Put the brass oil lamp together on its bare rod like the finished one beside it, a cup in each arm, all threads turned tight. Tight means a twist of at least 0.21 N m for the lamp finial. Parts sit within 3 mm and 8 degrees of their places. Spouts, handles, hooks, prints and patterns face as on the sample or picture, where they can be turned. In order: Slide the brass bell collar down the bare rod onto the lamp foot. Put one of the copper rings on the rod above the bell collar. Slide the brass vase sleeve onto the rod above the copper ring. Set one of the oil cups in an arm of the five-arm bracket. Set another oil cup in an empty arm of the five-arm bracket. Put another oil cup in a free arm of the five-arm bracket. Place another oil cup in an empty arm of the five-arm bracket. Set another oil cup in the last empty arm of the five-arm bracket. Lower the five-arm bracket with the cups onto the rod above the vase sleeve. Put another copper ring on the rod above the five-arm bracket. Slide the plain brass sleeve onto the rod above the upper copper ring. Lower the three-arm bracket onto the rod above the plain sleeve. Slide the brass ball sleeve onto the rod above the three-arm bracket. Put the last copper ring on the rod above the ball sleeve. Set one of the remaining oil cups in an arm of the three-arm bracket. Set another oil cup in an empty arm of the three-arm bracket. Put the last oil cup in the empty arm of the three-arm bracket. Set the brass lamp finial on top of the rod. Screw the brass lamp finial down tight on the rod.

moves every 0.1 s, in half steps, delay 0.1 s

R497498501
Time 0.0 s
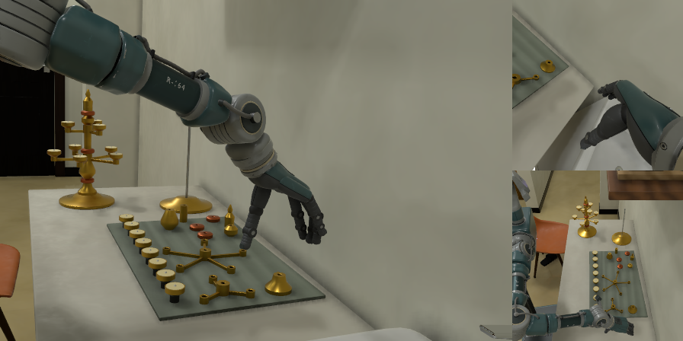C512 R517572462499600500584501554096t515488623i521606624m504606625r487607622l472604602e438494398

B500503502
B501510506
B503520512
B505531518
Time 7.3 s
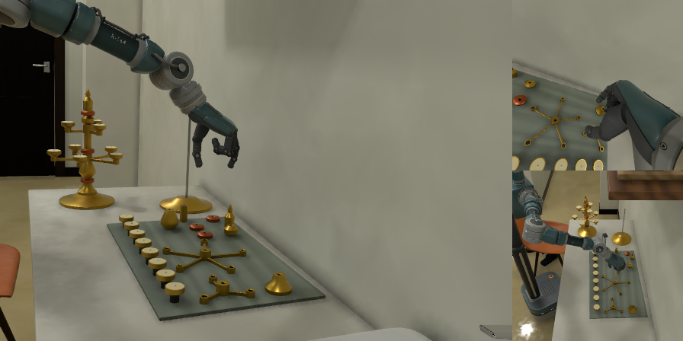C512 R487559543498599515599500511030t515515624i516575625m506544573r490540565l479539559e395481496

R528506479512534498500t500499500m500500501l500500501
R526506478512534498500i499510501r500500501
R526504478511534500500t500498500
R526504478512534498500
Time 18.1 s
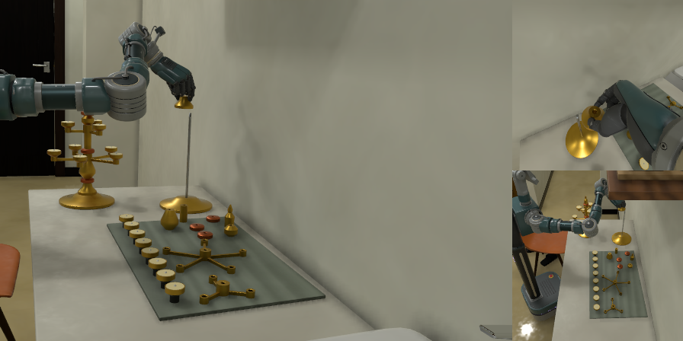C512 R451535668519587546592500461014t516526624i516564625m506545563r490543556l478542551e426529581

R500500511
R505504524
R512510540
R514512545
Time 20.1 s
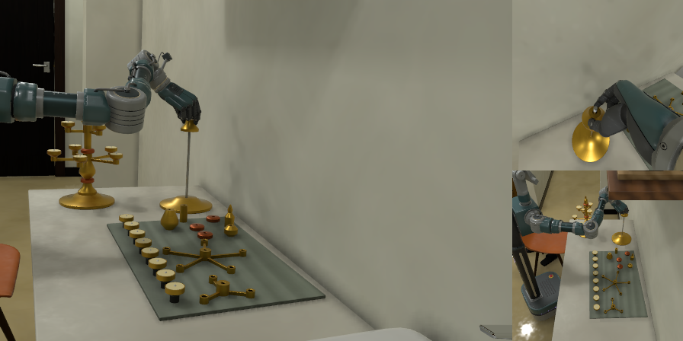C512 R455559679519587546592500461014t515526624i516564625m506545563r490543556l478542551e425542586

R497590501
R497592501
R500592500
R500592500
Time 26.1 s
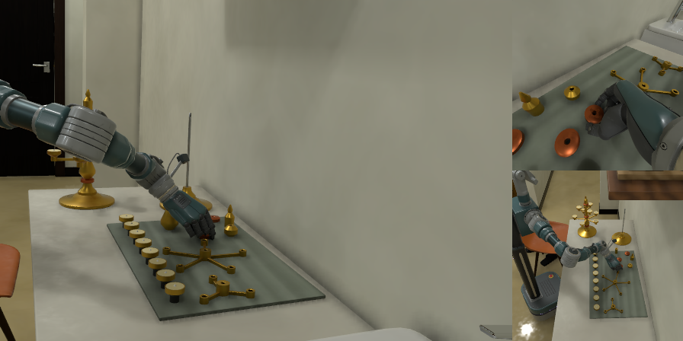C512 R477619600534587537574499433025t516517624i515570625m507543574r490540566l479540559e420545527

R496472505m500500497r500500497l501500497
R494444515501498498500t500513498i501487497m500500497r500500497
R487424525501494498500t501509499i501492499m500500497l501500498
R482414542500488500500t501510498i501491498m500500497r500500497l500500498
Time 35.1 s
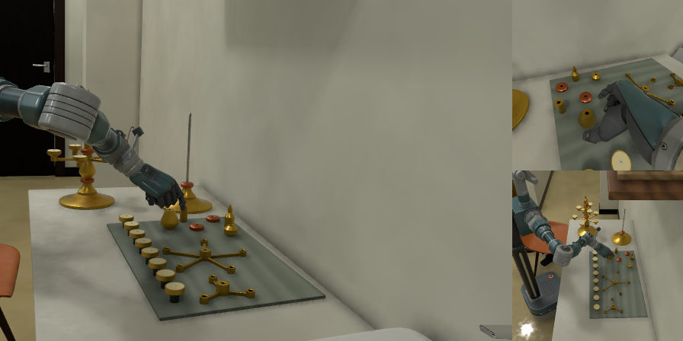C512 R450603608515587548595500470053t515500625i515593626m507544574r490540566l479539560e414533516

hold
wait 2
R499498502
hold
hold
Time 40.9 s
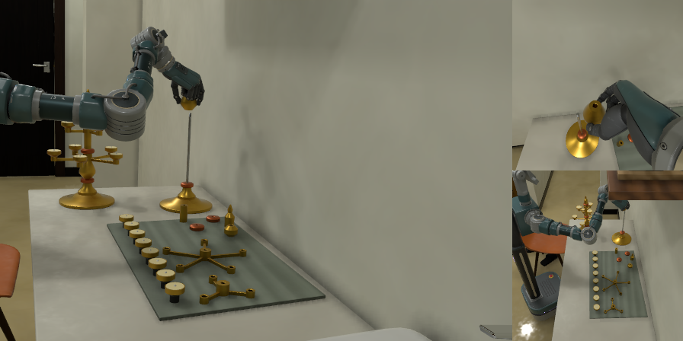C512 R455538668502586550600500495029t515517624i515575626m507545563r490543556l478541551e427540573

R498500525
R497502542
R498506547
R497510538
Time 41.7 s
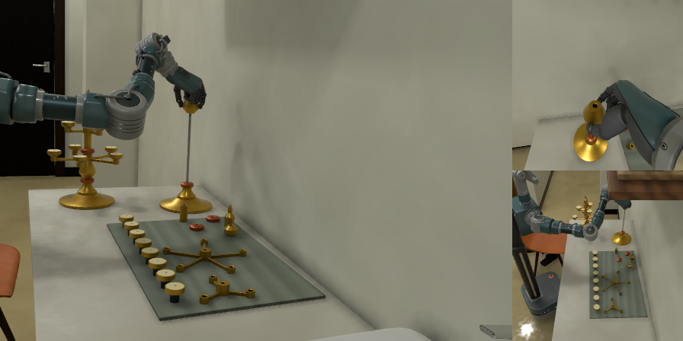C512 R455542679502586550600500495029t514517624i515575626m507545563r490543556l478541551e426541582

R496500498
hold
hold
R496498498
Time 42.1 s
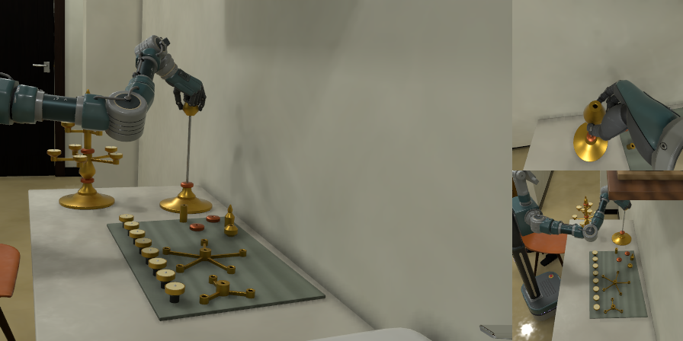C512 R455543679502587550600500495029t513517624i515575626m507545563r490543556l478541551e426541582

R496508498
R498524499
R498544499
R498562499
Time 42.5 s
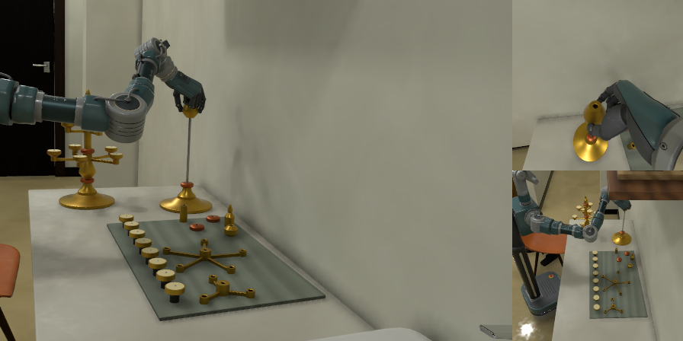C512 R455547679502586550600500495029t513516624i515575626m507545563r490543556l478541551e426544581

R498576499
R498584499
R498586499
R498586499
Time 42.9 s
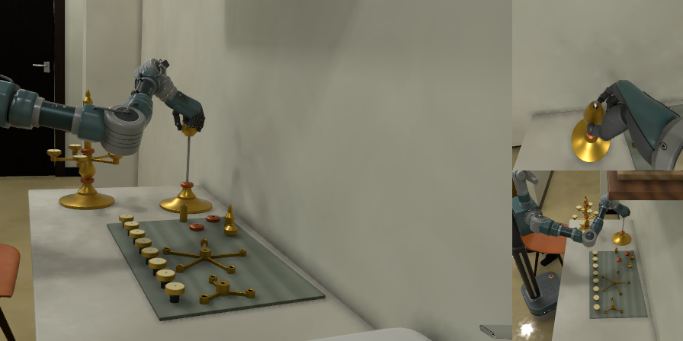C512 R455564679502586550600500495029t513516624i515574626m507545563r490543556l478541551e425553577

R498586499
R498586499
R498584499
R498580499
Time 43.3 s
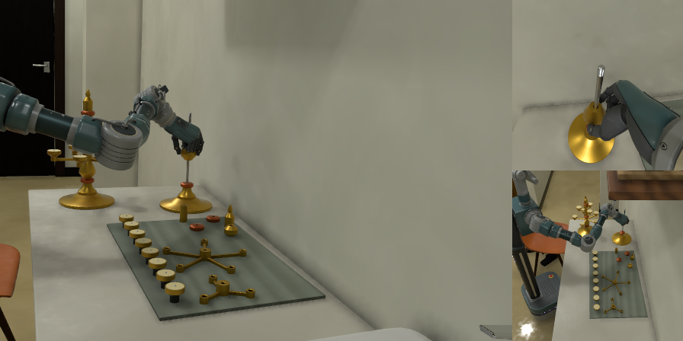C512 R455584679502586550600500495029t513516624i515574626m507545563r490543556l478541551e423561574

R497562501
R496542498
R496526498
R498516499
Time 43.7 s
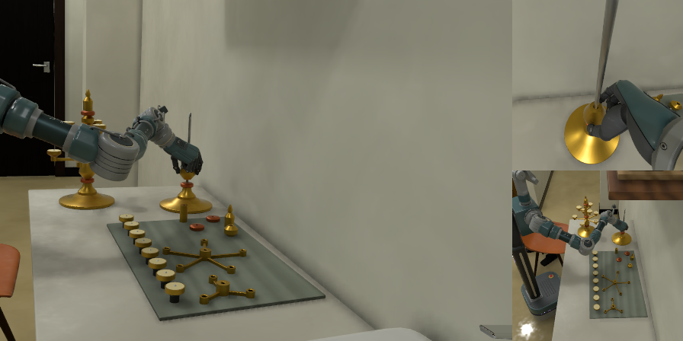C512 R455597679502587550600500495029t513516624i515574626m507545563r490543556l478541551e421566573

R497504501
hold
hold
Rt501512499i501489498
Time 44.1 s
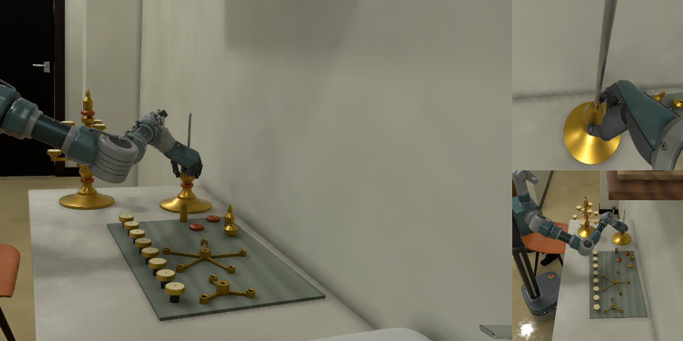C512 R455598679502586550600500495031t513514624i515575626m507545563r490543556l478541551e421566573

Rt499500500i500499500
R498498499t500499500i500501500
R498496499t500499500i500502500
R496484498t500499500i500502500
R496472494t500498500i500502500
R496458479t501493500i500509500m500499504r500498504l500499502
R495454459t502494500i500509500m500499506r500499503l501498505
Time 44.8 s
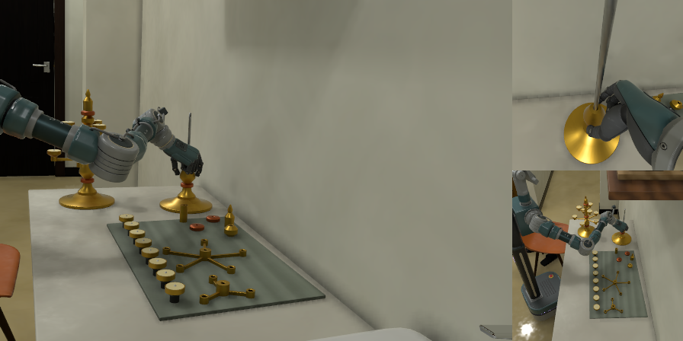C512 R455594678502586550600500495034t513512624i515578626m507545563r490543556l478541551e422564571

R495458433496504498500m500500507r500498507
R496470412492508499500t501499500m500500506l500499502e512470429
R498484402488512502500m500500505r500500504l500500502
R499496398486516503500r500500502
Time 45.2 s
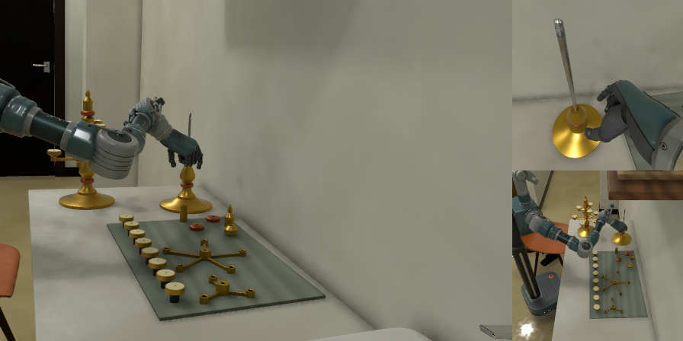C512 R455586662505588547600499491043t515507624i515586626m507544571r490541563l478539556e424558557

R499508400484518502500m500500502r500500502
R499512400484518502500l500500502
R499518400483518504500
R499522400483518504500r500499501
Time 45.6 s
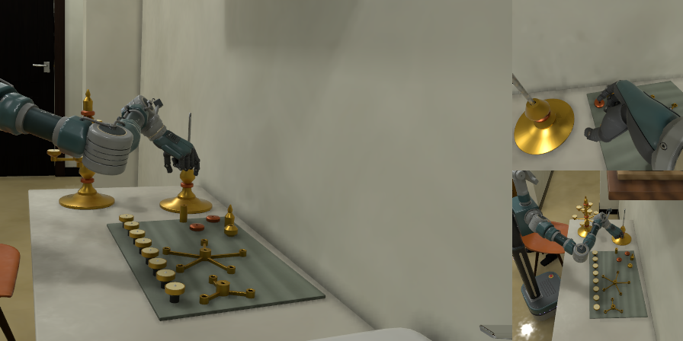C512 R455588640509593536598499478043t515507624i515586626m507544574r490541565l478539558e424554543

R498524402485518505500l501500501
R498526402484518506500
R495528403484518506500
R493528402484518506500
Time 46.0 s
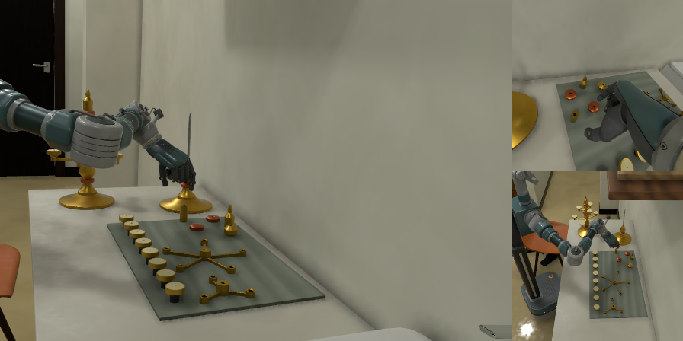C512 R455594617509597524594500465043t515507624i515586626m507544574r490540566l479539559e421547530

R493528402484518506500
R491528403484516506500
R488526404486516507500
R486524405486518507500
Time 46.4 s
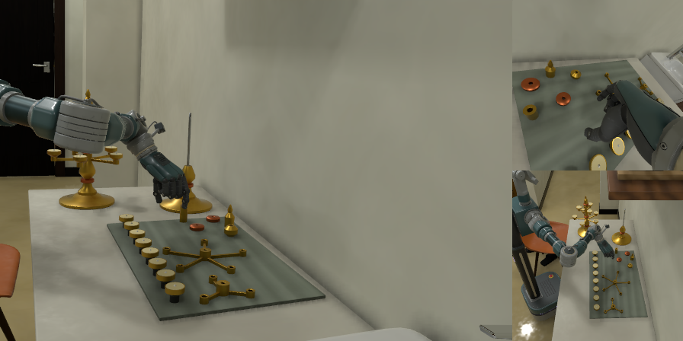C512 R453601595507599512588500453043t515507624i515586626m507544574r490540566l479539559e416537519

R480522403486518507500
R475518405488516508500
R470510416491514507500e472448464
R467502428493510506500
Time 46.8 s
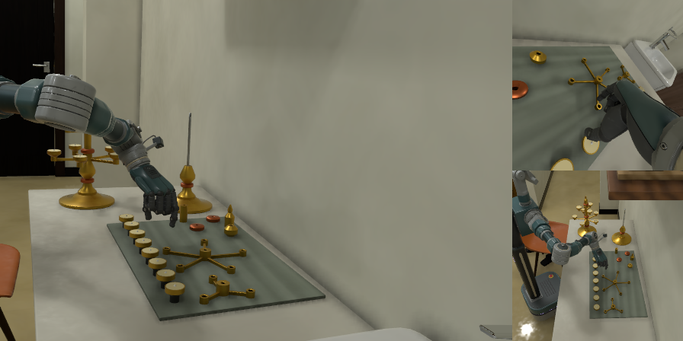C512 R449605574502600503582500442043t515507624i515586626m507544574r490540566l479539559e411525511

R471496449
R478496469497502501500
R488496486
hold
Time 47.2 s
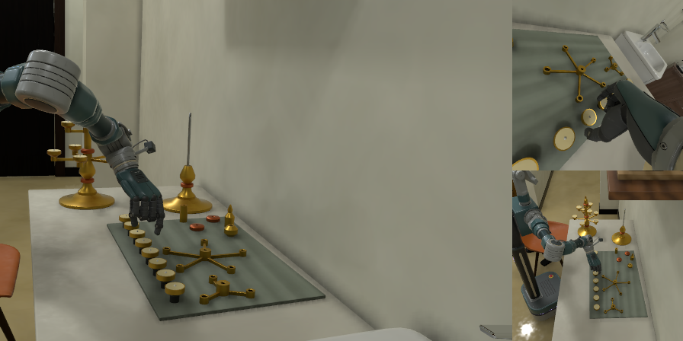C512 R444605564500600500579500439043t515507624i515586626m507544574r490540566l479539559e407518508

hold
hold
hold
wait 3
R497508501t500505500i500496500
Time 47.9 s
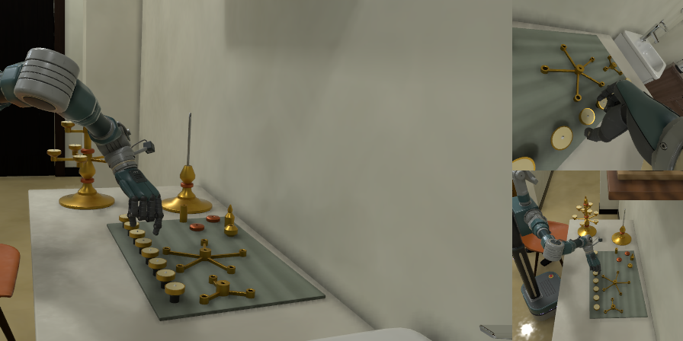C512 R444605564500600500579500439043t515507624i515586626m507544574r490540566l479539559e407518508

R497518501
R496530500t500505500i500496500
R495538502t500504500i500495500
R497532501t500504500
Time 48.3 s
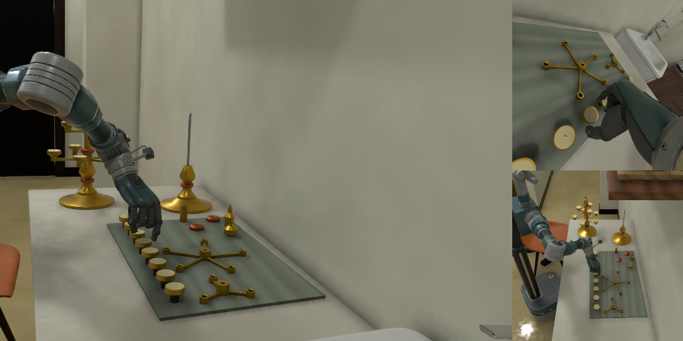C512 R443611564500600500579500439035t515512624i515581626m507544574r490540566l479539559e409521510

R497522501t500504500i500495500
R496510498t500504500i500495500
Rt500504500i500494500
R497500501t500504500i500494500
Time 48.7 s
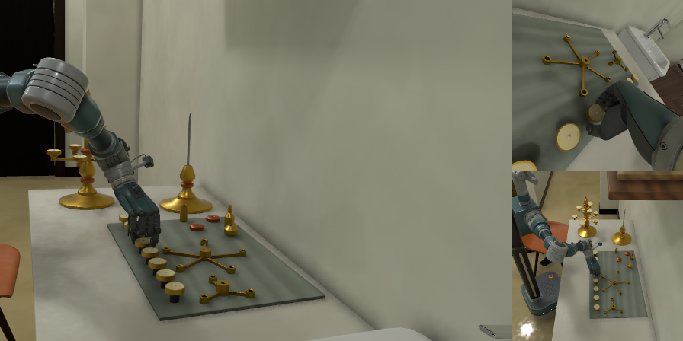C512 R443614564500600500579500439027t515517624i515574626m507544574r490540566l479539559e410523510

Rt500504500i500494500
Rt500504500i500494500
Rt501500500i500497499
Rt501505499i501492498r500501499
Rt501511498i502487497m500500497r500500497l500500498
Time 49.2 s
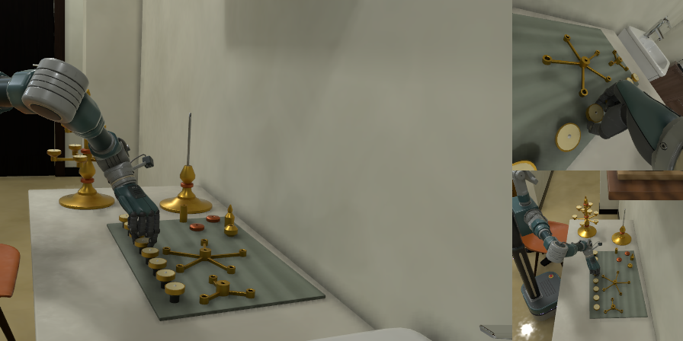C512 R443614564500600500579500439024t515519624i515571626m507544574r490540566l479539559e410523511

Rt501515497i502485496
R497498501m500500497r500500497l501500497
R497496501i502485496m500500497r500500497
R497484501m500500497r500500497l501501498
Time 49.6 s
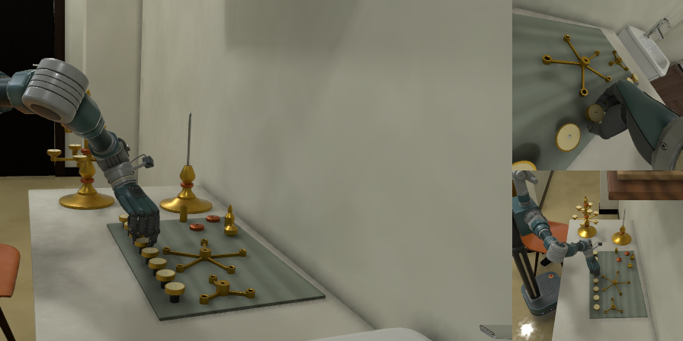C512 R443614564500600500579500439022t515520624i515570625m507544571r490540563l479539557e410523510

R498472499m500500497r500500497l500500498
R504466500m500500497r500500497l500500498
R515466500
R534474497m500500497r500501498l500501498
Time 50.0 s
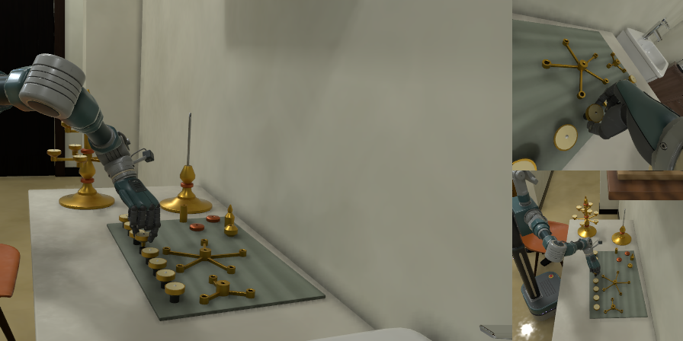C512 R444609565500600500579500439022t515520624i515569625m507544567r490540559l479540554e408520509

R550484495
R547496496
R534502497m500501498r499501498l500501499
R516502498
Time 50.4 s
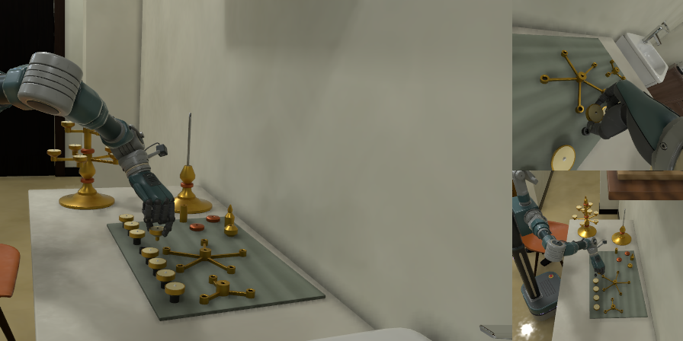C512 R454606564500600500579500439022t515520624i515569625m507544564r490541558l479541552e408520509

hold
R497498501r500502499l500501499
hold
R497500501
R501506507
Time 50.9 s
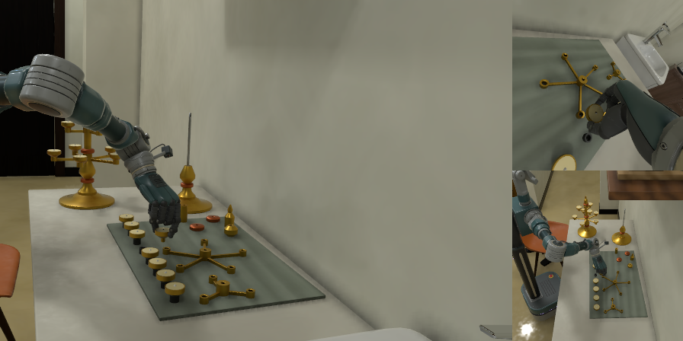C512 R455607564500600500579500439022t515520624i515569625m507545563r490543556l478542551e409521509

R506514511
R508518512
R505520509
R502518505
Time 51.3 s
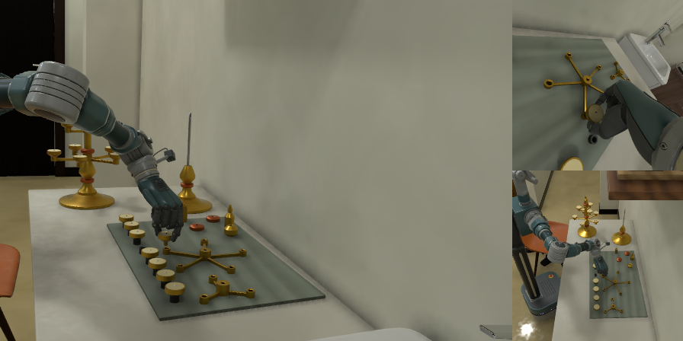C512 R457611566500600500579500439022t515520624i515569625m507545563r490543556l478542551e411525512

R499516502
R497514501
R498512499
R498508499
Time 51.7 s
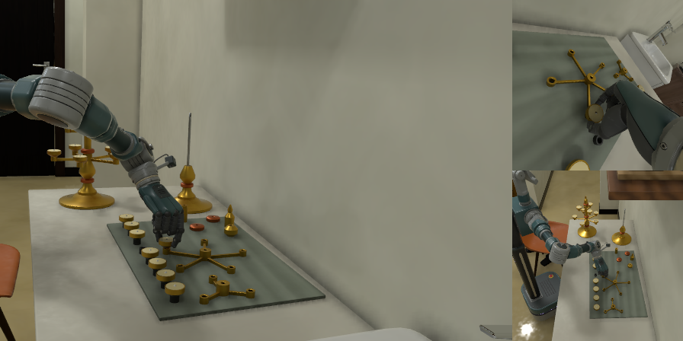C512 R457614566500600500579500439022t515520624i515569625m507545563r490543556l478542551e412527513

hold
hold
Rt500507499i501493499
R498498499t499500500i500499500
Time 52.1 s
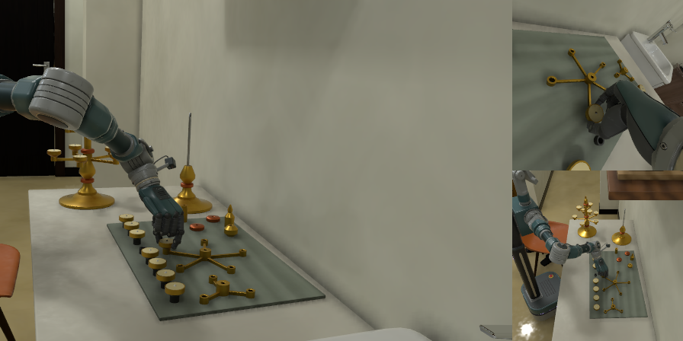C512 R457614566500600500579500439022t515520624i515569625m507545563r490543556l478542551e412527513

R498496499t500499500i500501500
R497494501t500499500i500501500
R496484500t500498500i500502500
R496474498497498501500t500497500i500503500
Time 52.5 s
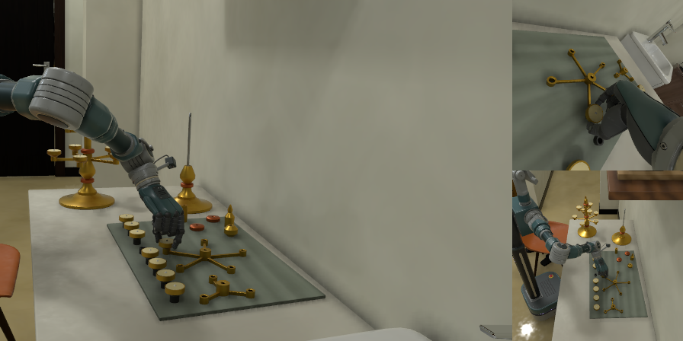C512 R457613566500600500579500439026t515518624i515572625m507545563r490543556l478542551e412526512

R493464491491494507500t500492500i500510500m500499504r500499504l501498502
R491458481481490514500t500490500i500513500m500499506l500499502
R487464469476488516500t500493500i500510500m500500506r500498507l500499504
R485474459473486517500m499500506l500499503
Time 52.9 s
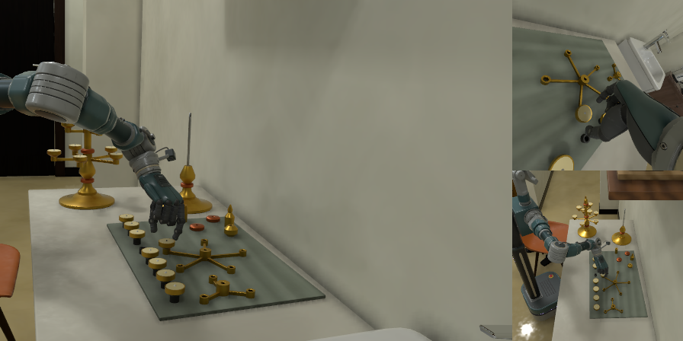C512 R455605562492599488583500444041t515509624i515584625m507544568r490541560l478541553e410523511

R481488453472484516500m499500505r500501503l501498504
R479496452472486514500m500499504r500500502l501498503
R482502460480490511500r500500502l501499504
R486504472489494506500m500500501l500500502
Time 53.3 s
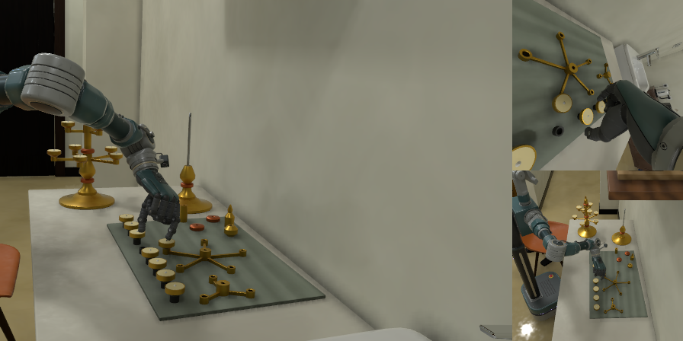C512 R451604551483594469588500453042t515508624i515585625m506543573r490541564l479539558e409519510

R491502485r500499501
Rr500499501l500500501
hold
hold
R498508499t500505500i500495500
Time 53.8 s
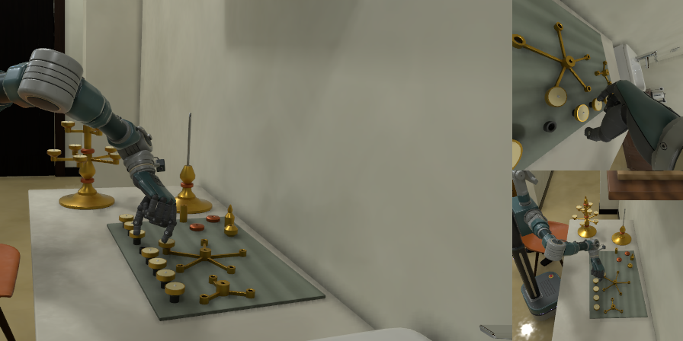C512 R450604549483593467589500454042t515508624i515585625m506544574r490540566l479539560e408518509

R498520499
R497532501t500505500i500495500
R497538501t500504500i500495500
R497536501t500504500i500495500
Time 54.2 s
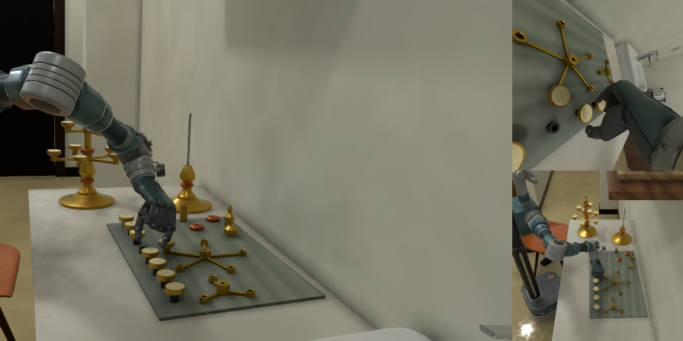C512 R450609549483593467589500454034t515513624i515580625m506544574r490540566l479539560e410521511

R497526501i500495500
R496512500t500504500i500495500
R496502498500500500500t500504500i500495500
R498498499t500504500i500495500
